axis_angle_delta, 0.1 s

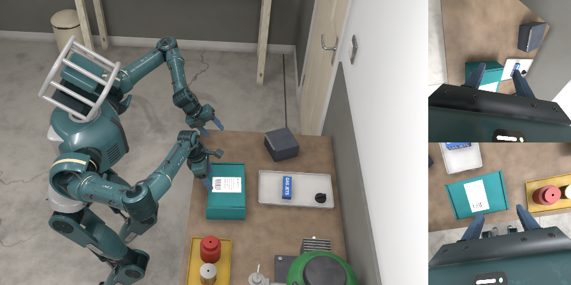R 479 -91 222, 34 1 -94, 6 -100 1, 70. L 470 183 192, 58 4 -82, 81 4 58, 60. Base. Camera 577 -1166 1547, -5 69 -73, 100 9 1

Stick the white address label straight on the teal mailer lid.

done
